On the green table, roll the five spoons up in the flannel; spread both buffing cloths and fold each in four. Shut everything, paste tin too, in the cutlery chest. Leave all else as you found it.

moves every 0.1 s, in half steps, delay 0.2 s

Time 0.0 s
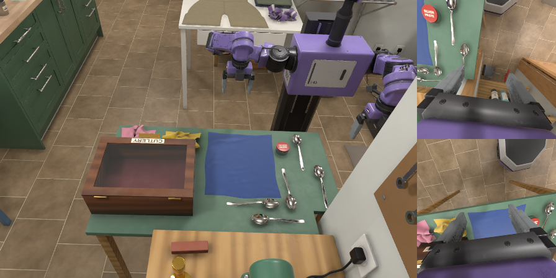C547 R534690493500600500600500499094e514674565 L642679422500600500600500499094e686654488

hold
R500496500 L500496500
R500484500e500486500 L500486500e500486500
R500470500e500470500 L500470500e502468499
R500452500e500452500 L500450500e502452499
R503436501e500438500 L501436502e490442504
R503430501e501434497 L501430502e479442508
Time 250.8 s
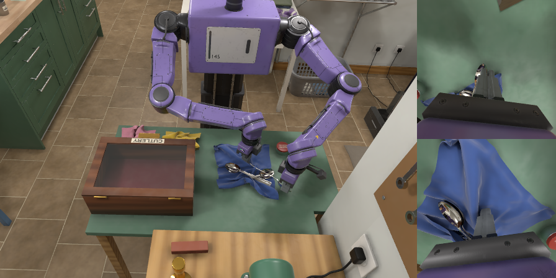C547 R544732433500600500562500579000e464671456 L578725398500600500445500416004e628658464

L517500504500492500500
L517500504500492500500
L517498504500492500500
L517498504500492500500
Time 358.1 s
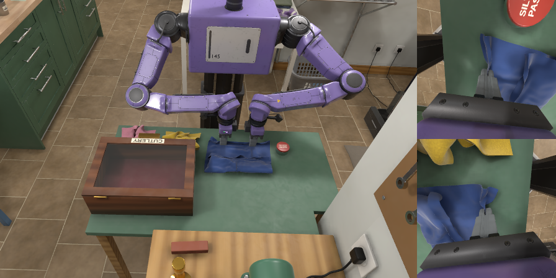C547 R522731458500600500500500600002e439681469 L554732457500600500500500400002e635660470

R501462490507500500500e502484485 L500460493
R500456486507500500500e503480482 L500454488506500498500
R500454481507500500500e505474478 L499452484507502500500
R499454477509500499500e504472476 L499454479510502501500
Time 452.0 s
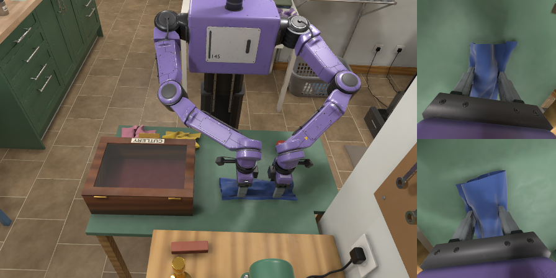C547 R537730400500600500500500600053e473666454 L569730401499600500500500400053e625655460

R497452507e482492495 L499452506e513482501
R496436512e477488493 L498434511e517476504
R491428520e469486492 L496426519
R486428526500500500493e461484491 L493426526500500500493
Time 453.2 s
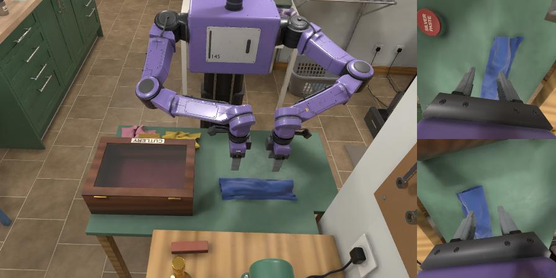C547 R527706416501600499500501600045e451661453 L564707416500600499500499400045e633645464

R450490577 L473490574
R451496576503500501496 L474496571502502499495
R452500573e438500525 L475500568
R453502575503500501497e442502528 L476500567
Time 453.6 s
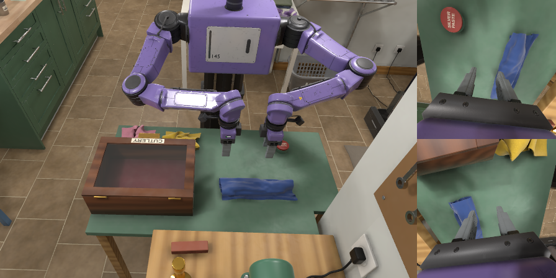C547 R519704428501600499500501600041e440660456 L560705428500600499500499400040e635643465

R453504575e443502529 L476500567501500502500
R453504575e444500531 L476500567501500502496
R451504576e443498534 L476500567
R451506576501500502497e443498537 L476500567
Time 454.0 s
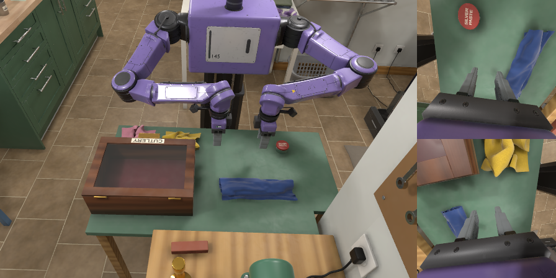C547 R512704440501600499500501600038e431660460 L556705439500600499500499400036e635642465

R454506572e446494534 L477500564
R456506566e453498535 L478500559
R466506555 L482500547
R475504542 L487500535500500500497
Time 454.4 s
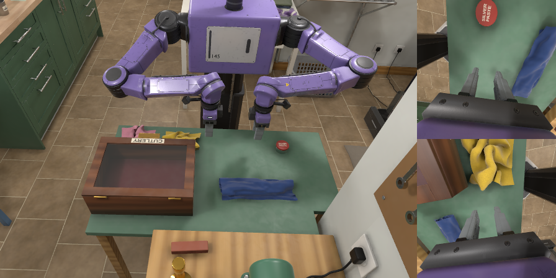C547 R504704451500600499500501600035e422660466 L552705449500600499500499400036e634642465

R484504527 L492500521
R491502513
hold
hold
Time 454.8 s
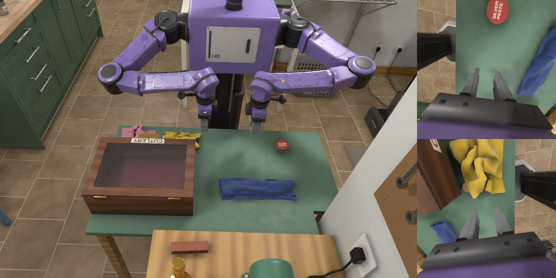C547 R501705456500600499500501600035e418660469 L550705453500600499500499400033e633642464

hold
B500500502
B500500508
B500500517
B500500527
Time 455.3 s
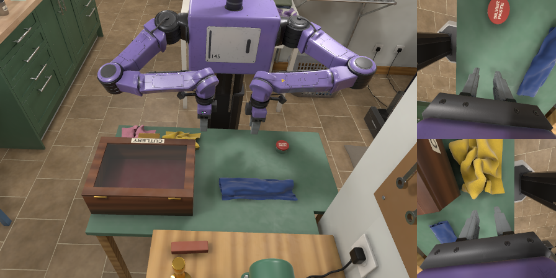C547 R501705456500600500499500600035e419659468 L551705454500600499501499400033e634642465

L503500501 B500500535
B500500543
R503500501 B500500551
L501500502 B500500559
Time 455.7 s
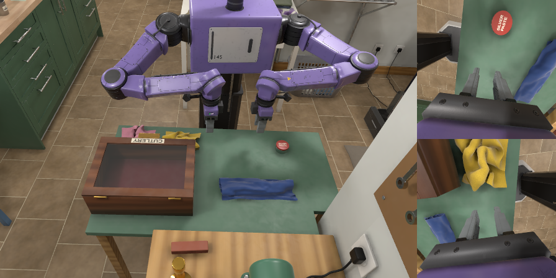C547 R509705454500600500490500599035e426659458 L559705456500600499510499401033e640642475

L501500502500498500500 B500500565
L503500501 B500500571
B500500575
B500500580
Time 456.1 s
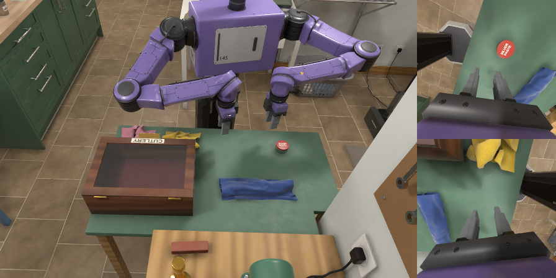C547 R525705453500600500472500596035e442659441 L573705464500600499529499404033e650642497

B500500582
B500500585
B500500586
B500500586
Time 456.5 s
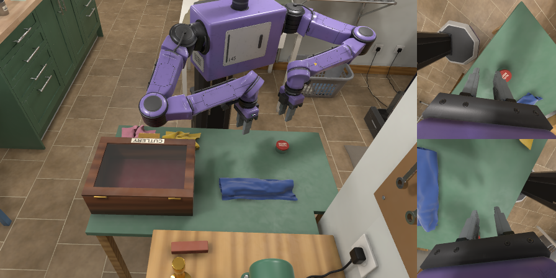C547 R545705455500600500450500587035e467659424 L589705477500600500551499414033e656642528

B500500585
B500500583
B500500581
B500500577
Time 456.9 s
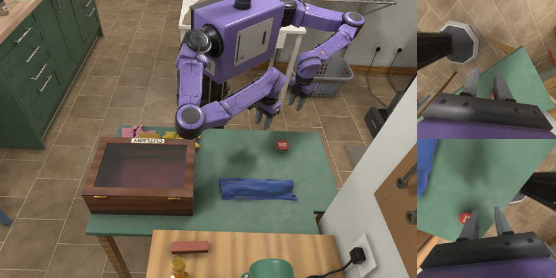C547 R564705462500600500430500572035e497659413 L602705494500600500570499429033e654642560

B500500572
B500500566
B500500559
B500500552
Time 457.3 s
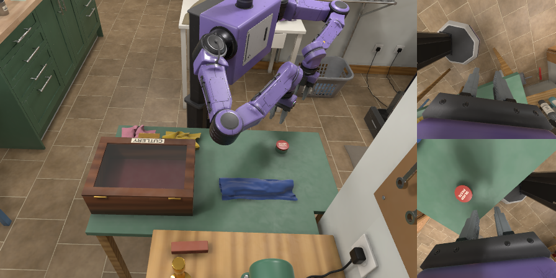C547 R579705472500600500417500556035e523659410 L609705512501600500584499445033e647642586

B500500545
B500500537
L499500498 B500500528
R499500498 B500500519
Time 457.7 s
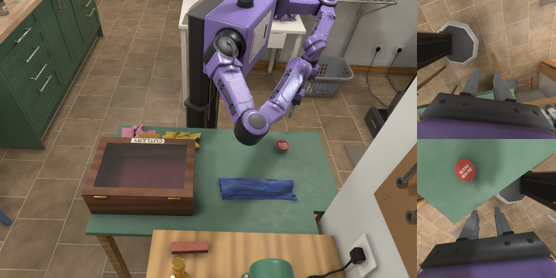C547 R588705480500600500410500544035e541659411 L612705523501600500590499457033e639642602

B500500510
B495500503
L499500498 B483500499
L497498499500502500500 B467500499
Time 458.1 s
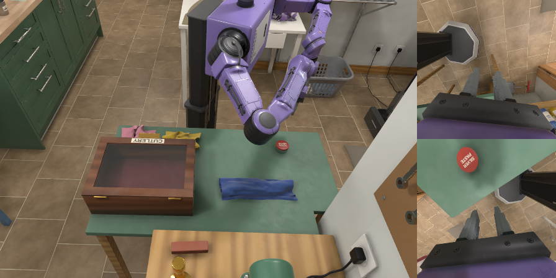C547 R590705482500600500409500540035e545659411 L612705526500600500592500460033e636642606

R490496504 L490496504 B453500499
Le498510501 B446500500
B448500500
B456500500
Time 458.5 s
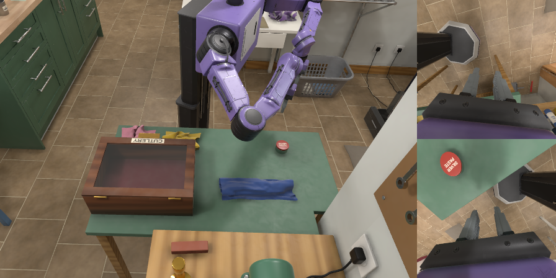C547 R573705489500600500409500541035e529659418 L596705533500600500591500459033e620642613

B469500500
hold
B497500496
B501500488
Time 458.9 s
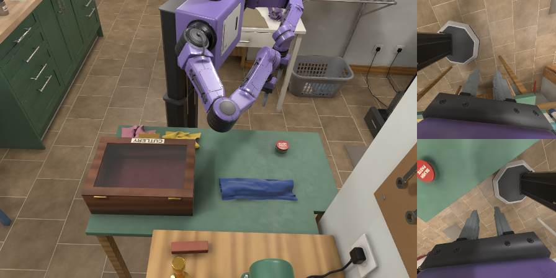C547 R560705494501600500409501541035e516659424 L583705539501600500591499459033e608643619

B500500478
B501500469
R494498499502502499500 L494498499 B500500460
B500500452
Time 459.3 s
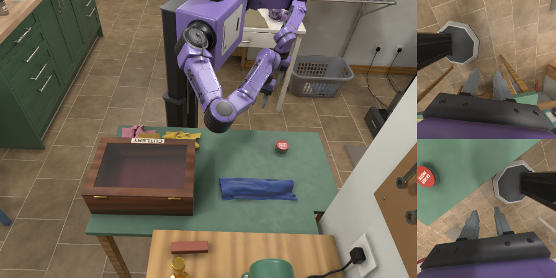C547 R558705491500600500411500545035e510659423 L583705534500600500589500455033e611643612

B500500445
R499500498500500500500 B500500439
B500500432
L497498499 B500500427
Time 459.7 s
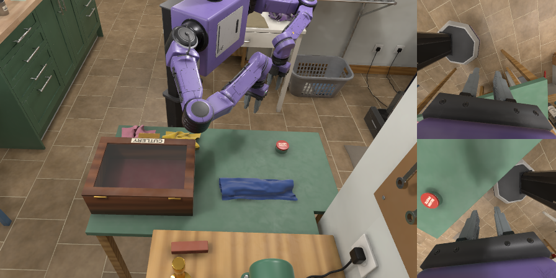C547 R548705482500600501419500559035e489659422 L580705520500600500581500441033e620643594

B500500422
B500500419
B500500416
B500500415
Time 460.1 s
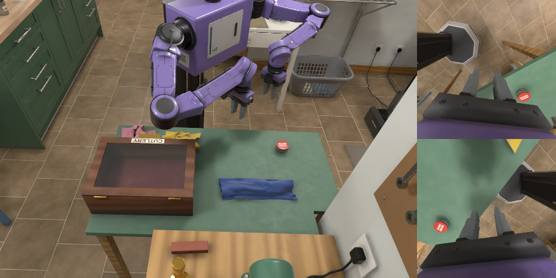C547 R532705472500600500434500575035e461659427 L571705503500600500566500425033e626643566

B500500414
B500500414
B500500415
L500500500 B500500417
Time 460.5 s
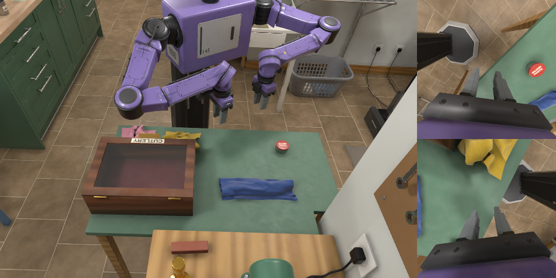C547 R512705466501600500455500589035e432659440 L557705486500600500546500411033e626643533

B500500421
B500500425
B500500430
B500500436
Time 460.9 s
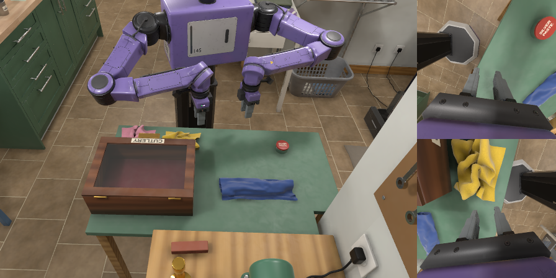C547 R492705465501600500477500597035e409659458 L541705474500600500524500403033e619643504

B500500443
B500500450
B500500457
B500500466
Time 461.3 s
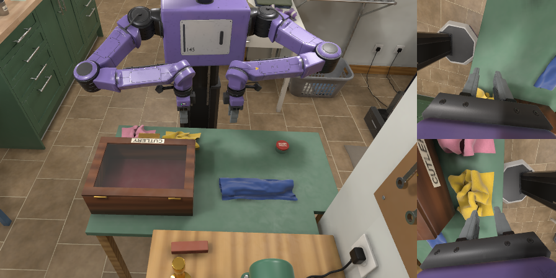C547 R478705467501600500494500600035e394659474 L528705468500600500507500400033e610643484

R502500499 L503500501 B500500475
B500500484
R504500500
L503500501
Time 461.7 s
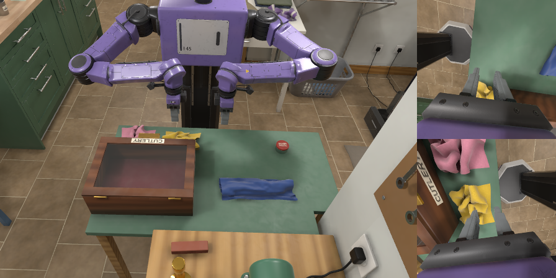C547 R471705469501600500502500600035e389659482 L521705466500600500499500400033e604643475

hold
hold
hold
hold
